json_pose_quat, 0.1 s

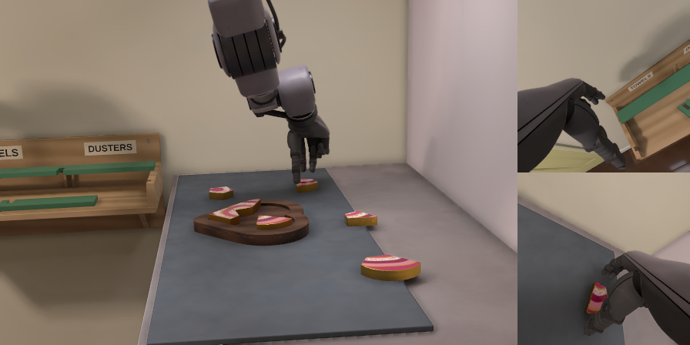R 532 -428 47, 0 0 -100, 94 -34 1, 90, tips 15 -6 125, 25 99 126, 5 99 126, -11 40 66, -27 38 59. L 592 425 264, 0 0 -100, -100 0 0, 96, tips 15 12 123, 26 -105 124, 5 -106 125, -16 -106 122, -40 -102 103. Camera -958 -253 404, 97 -5 -23, -6 -100 -4
{"right": {"position": [0.532, -0.428, 0.047], "rotation": [0.003, 0.819, 0.573, 0.001], "gripper": 0.090, "thumb": [0.015, -0.006, 0.125], "index": [0.025, 0.099, 0.126], "middle": [0.005, 0.099, 0.126], "ring": [-0.011, 0.040, 0.066], "little": [-0.027, 0.038, 0.059]}, "left": {"position": [0.592, 0.425, 0.264], "rotation": [0.000, -0.707, 0.707, 0.000], "gripper": 0.096, "thumb": [0.015, 0.012, 0.123], "index": [0.026, -0.105, 0.124], "middle": [0.005, -0.106, 0.125], "ring": [-0.016, -0.106, 0.122], "little": [-0.040, -0.102, 0.103]}}

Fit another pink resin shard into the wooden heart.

{"right": {"position": [0.532, -0.428, 0.036], "gripper": 0.083, "thumb": [0.015, -0.001, 0.125], "index": [0.025, 0.094, 0.126], "middle": [0.005, 0.094, 0.126], "ring": [-0.012, 0.040, 0.066]}}
